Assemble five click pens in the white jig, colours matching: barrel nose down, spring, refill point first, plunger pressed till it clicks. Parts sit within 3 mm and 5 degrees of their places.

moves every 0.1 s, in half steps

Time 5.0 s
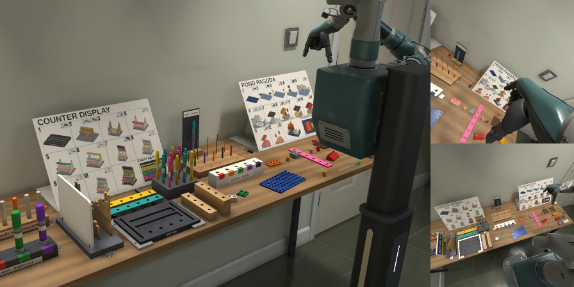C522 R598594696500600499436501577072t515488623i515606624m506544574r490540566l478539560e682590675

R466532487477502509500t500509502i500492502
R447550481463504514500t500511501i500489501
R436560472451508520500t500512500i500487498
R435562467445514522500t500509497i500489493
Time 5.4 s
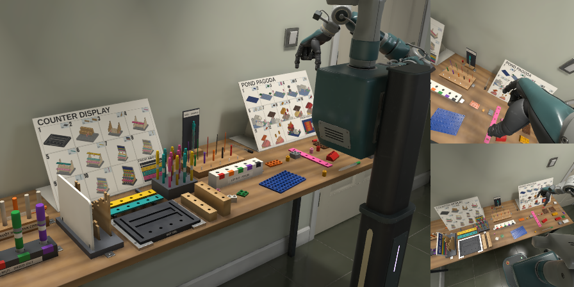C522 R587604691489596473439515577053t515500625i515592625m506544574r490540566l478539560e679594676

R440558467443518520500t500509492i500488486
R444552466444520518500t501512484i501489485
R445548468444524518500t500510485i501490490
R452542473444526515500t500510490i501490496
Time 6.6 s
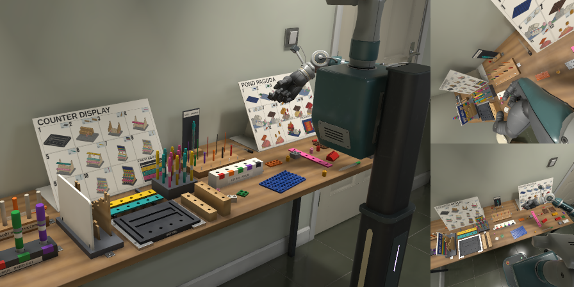C522 R556625680428507431468585542013t517526606i518565607m506543574r490540566l478539559e677607676

R479520519450538506500t500503499i500496499m500500499
R483520524450538506500t501509497i502489496m500500497r500500497l501500498
R486518529450540506500t500501500i500499500m499500500r499500500l501500500
R491518536453542506500t500499501i499504501m500500501r500500501
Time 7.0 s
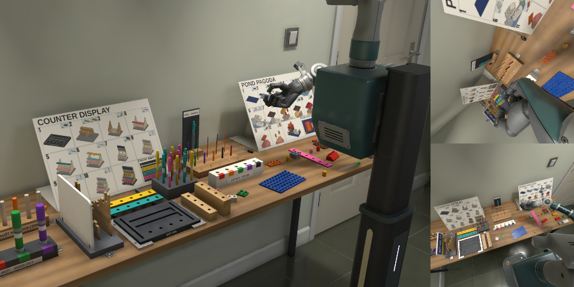C522 R552628687412482457473595515004t518532605i519558606m506543573r490540565l479539558e679610675

R496518540453542506500i499506502l500500501
R500520542453542506500
R503520547454542508500
R509518550454542508500
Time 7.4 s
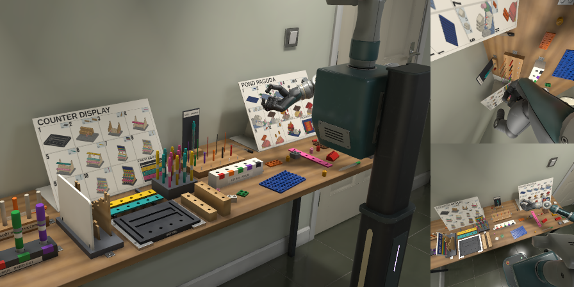C522 R551632699405469496469595490010t517529606i518564608m506543574r490540566l479539559e680612673

R512518552454542511500
R519518555455544512500
R523518557456544511500
R529520558456544511500
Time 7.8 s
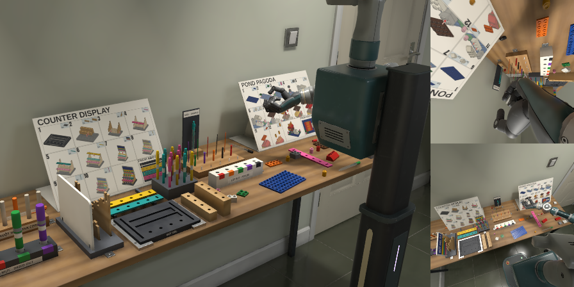C522 R556637714413467538455584470010t517529606i518564608m506543574r490540566l479539559e682612672

R533520557457544516500
R538520557458544517500
R542522556458544517500
R546522558459546519500
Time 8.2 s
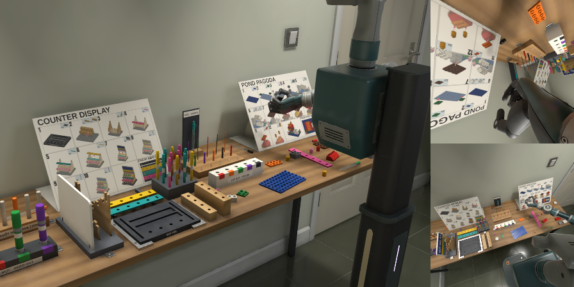C522 R565642728435477573435567464010t517529606i518564608m506543574r490540566l479539559e683613670

R550522557459546519500
R552522554462544519500
R552522546467542519500
R541518534474534516500
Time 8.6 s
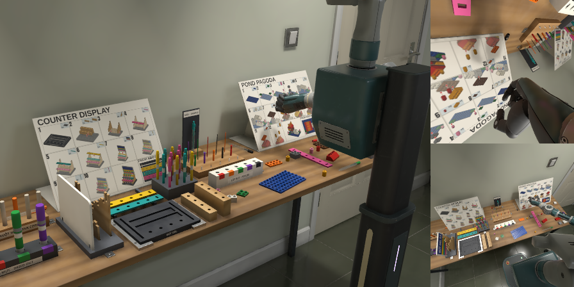C522 R577649741466494594416547472010t517529606i518564608m506543574r490540566l479539559e685615669

R529510524484524512500
R514506510492512506500
hold
R498498497500500500500
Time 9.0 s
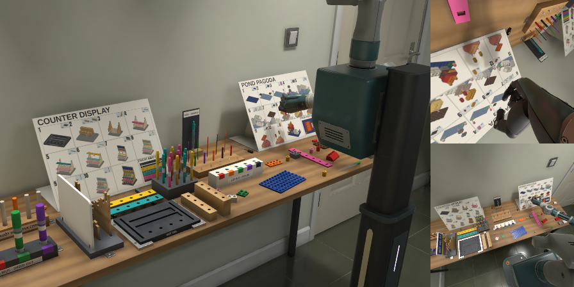C522 R582651745477501597411540478010t517529606i518564608m506543574r490540566l479539559e685616669

hold
R502498499
R518502505500500500500
R534508513497504502500
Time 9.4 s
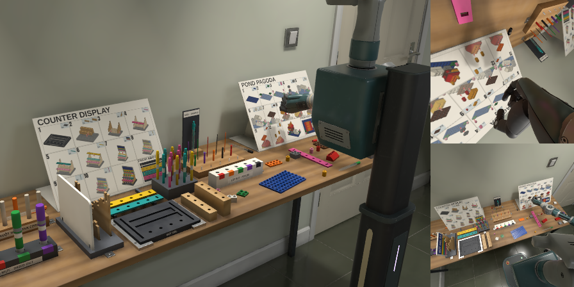C522 R584651746477501597411540478010t517529606i518564608m506543574r490540566l479539559e685616668

R547518518488520511500
R552528522481536521500
R551534520475542527500
R548534520472544527500
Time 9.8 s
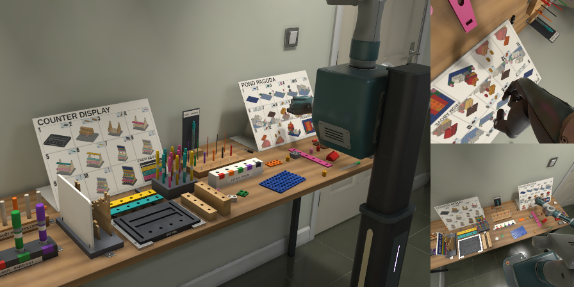C522 R596658751501515599403523498010t517529606i518564608m506543574r490540566l479539559e687619665

R545532519471546528500
R544532518472546530500
R544532518472546530500
R543532516471544528500
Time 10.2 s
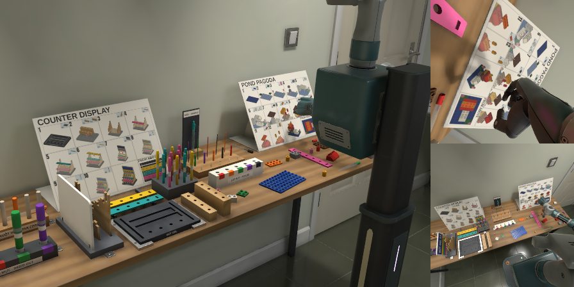C522 R607667756528540587404505529010t517529606i518564608m506543574r490540566l479539559e685624665

R542532517471544528500
R542534517471544528500
R542534517471544528500
R542536517471544528500
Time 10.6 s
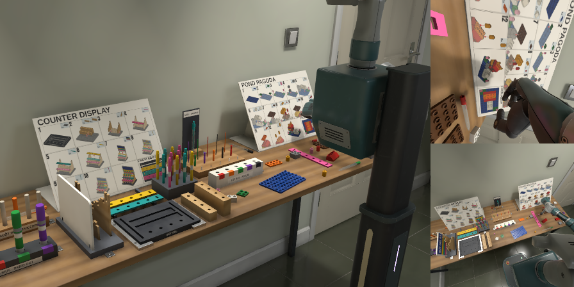C522 R617676759543565563419496559010t517529606i518564608m506543574r490540566l479539559e682628665

R542538517470544526500
R543542516470544526500
R543548516471542525500
R542550514476536522500
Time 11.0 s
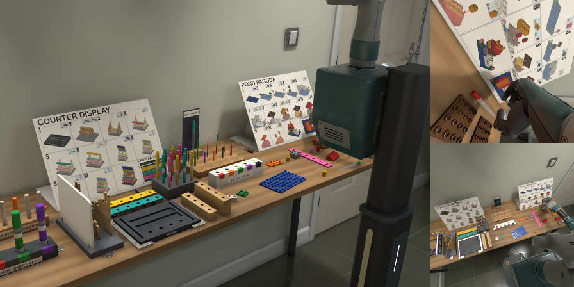C522 R626687762544584532443498582010t517529606i518564608m506543574r490540566l479539559e676632667

R531544510486522512500
R518534505
R507520500500500500500
hold
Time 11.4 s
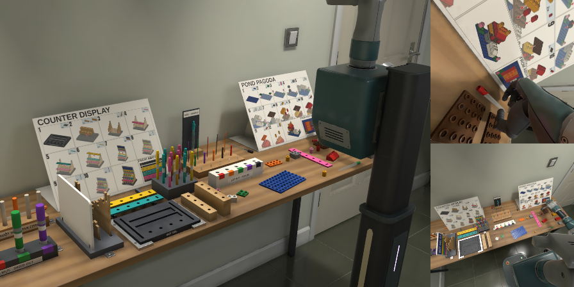C522 R630693763542587526448500585010t517529606i518564608m506543574r490540566l479539559e674635667

R500498497
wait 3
R499496496
hold
hold
R500496497
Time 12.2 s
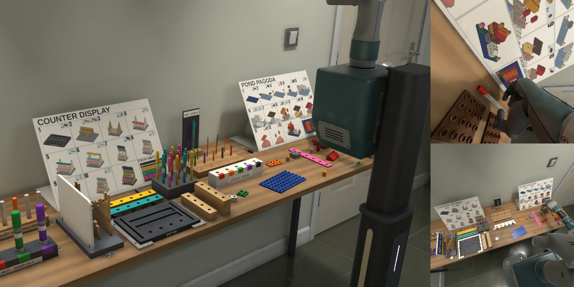C522 R630693763542587526448500585010t517529606i518564608m506543574r490540566l479539559e674635667

hold
hold
R499500498
R496502501
R492504503
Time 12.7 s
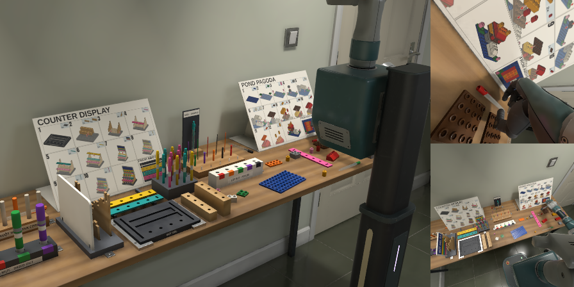C522 R629693764542587526448500585010t517529606i518564608m506543574r490540566l479539559e673635667

R494506502
R497508500
R499510498
R499510498
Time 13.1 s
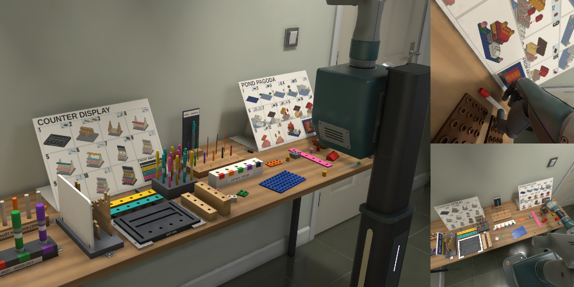C522 R629696764542587526448500585010t517529606i518564608m506543574r490540566l479539559e672636667

R498510497
R499508496
R500508497
R500508497
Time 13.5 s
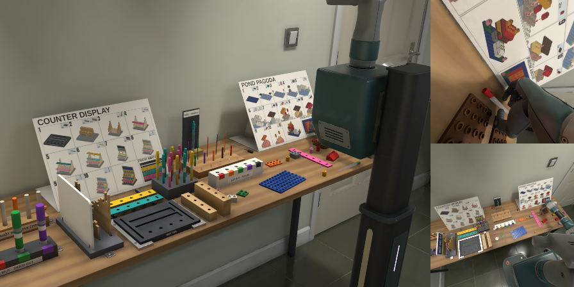C522 R628698764542587526448500585010t517529606i518564608m506543574r490540566l479539559e671637667

R500510497
R500510497
R500510497
R499510496
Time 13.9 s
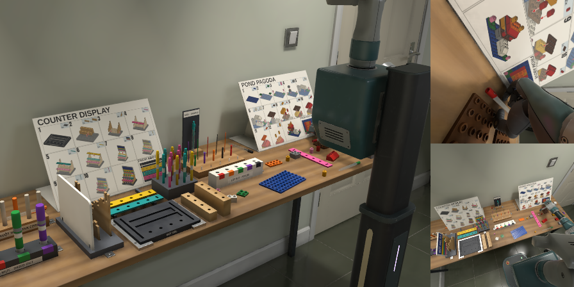C522 R629700765542587527448499585010t517529606i518564607m506543574r490540566l479539559e670638667

R499498496
hold
R500498497i499501501
hold
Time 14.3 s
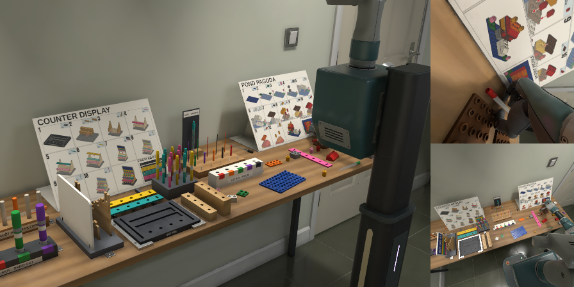C522 R628700764542587526448500585010t517529606i518564607m506543574r490540566l479539559e670638667

hold
hold
Rt500505500i500495500
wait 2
Ri500495500
